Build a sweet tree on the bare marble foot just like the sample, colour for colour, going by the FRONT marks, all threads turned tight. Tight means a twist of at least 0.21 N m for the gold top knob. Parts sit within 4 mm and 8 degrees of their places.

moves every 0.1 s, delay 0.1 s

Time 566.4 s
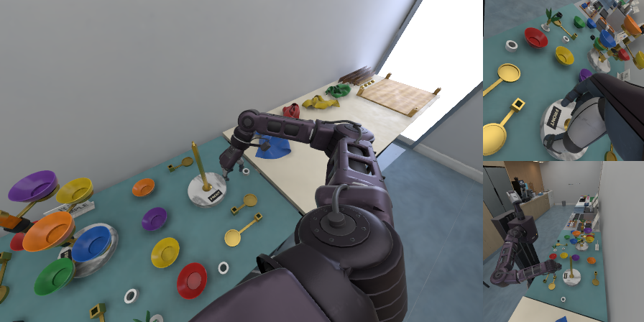C550 R493617336509599504421510440030t513510604i513568605m505537562r491534555l482533550e566570322 E463549

B510488499
hold
hold
hold
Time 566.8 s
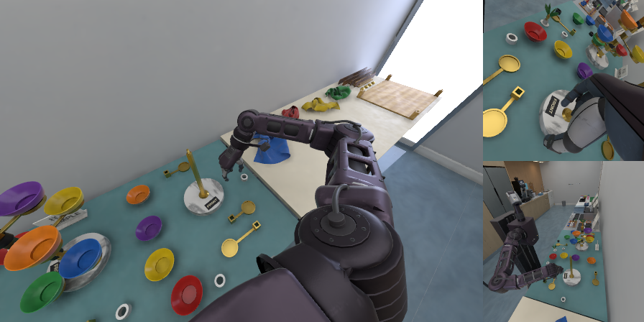C550 R493617336509599504421510440030t513510604i513568605m505537562r491534555l482533550e566570325 E463549

hold
hold
hold
hold
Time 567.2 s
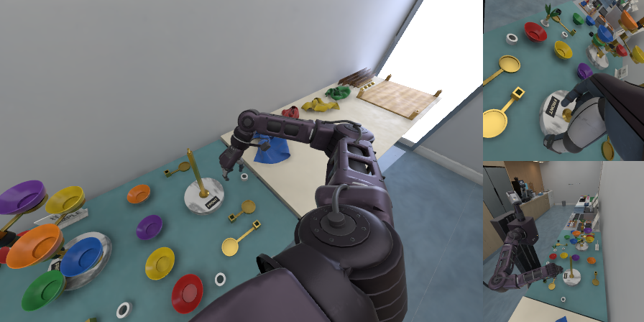C549 R493617336509599504421510440030t513510604i513568605m505537562r491534555l482533550e566570325 E463549

R498504496498500498500t500501500i500499500
R495510493495500496500e492502504
R492520489490501493500e484505507
R488527484486501491500e476506510
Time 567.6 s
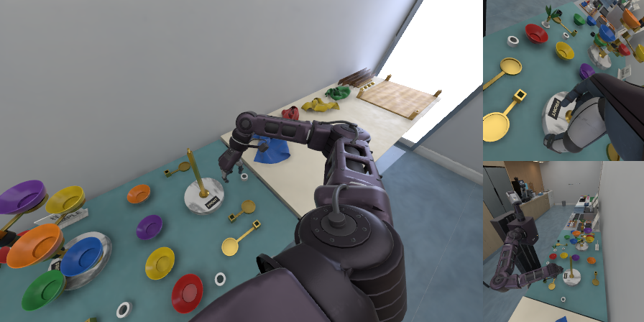C549 R493619335512599500421510439029t513511604i513567605m505537562r491534555l482533550e565570326 E463549

R485537479482502488500e468508512
R484542477480502486500e462510512
R485541478480502486500e460511510
R486536480483502488500e462512507
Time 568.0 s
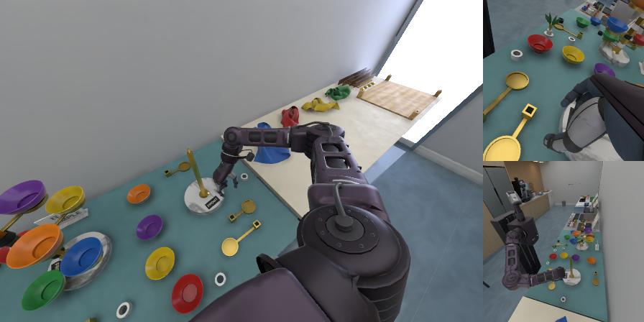C549 R488633327527593477421508439029t513511604i513567605m505537562r491534555l482533550e554573330 E463549

R490526484487502491500e471509504
R493518489492501494500e479507502
R497509494
R499503497499500499500
